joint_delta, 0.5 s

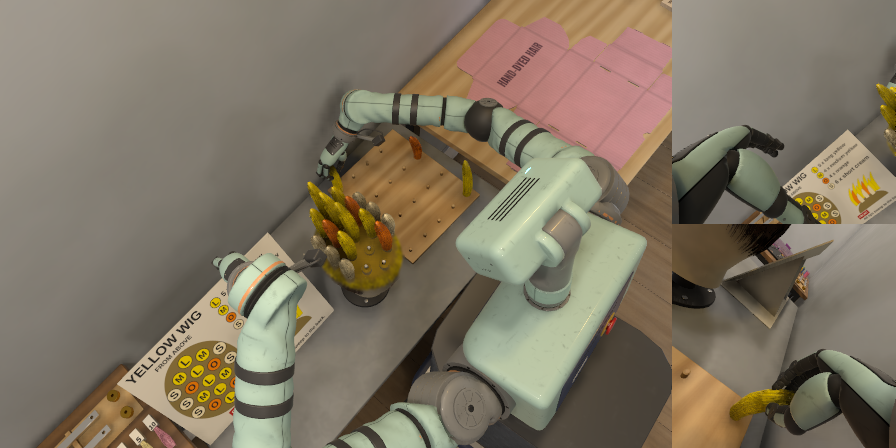R joints 70 36 -46 59 115 -74 -32, 635 -114 95, 1 6 -100, 27 96 6, 13, tips 14 29 103, 20 53 104, 5 55 104. L joints 132 92 -66 108 147 -125 92, 420 275 540, 0 0 -100, -100 0 0, 81, tips 13 10 103, 18 -89 104, 3 -90 105. Torso joints 189. Base. Camera 93 340 1302, 34 -26 -91, -78 -61 -12

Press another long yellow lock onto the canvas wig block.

R530568501624529453621488t501519493i498489497m500489496
